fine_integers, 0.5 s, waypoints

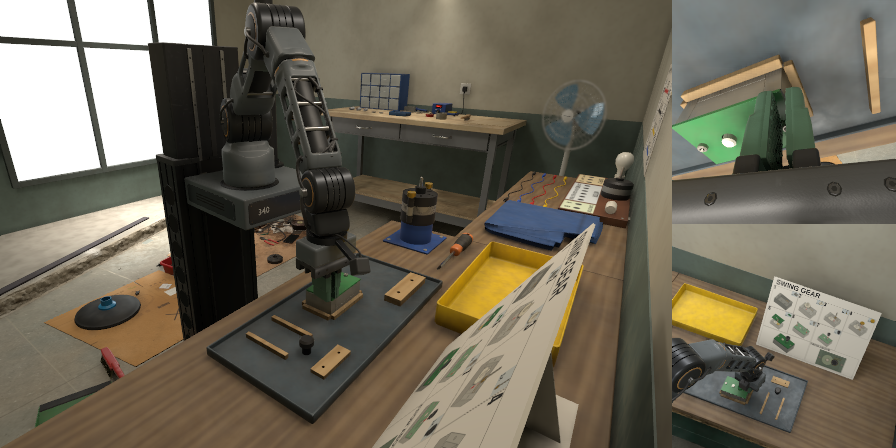R 515 -172 60, 0 0 -100, -9 -100 0, 8. Base. Camera 932 -618 432, -62 69 -37, 74 67 2
51536,-17234,6031,-31362,1453,-13,767,0,0,0

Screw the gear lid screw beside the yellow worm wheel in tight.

50943,-18316,6017,-27840,14508,-10,0,10,0,3
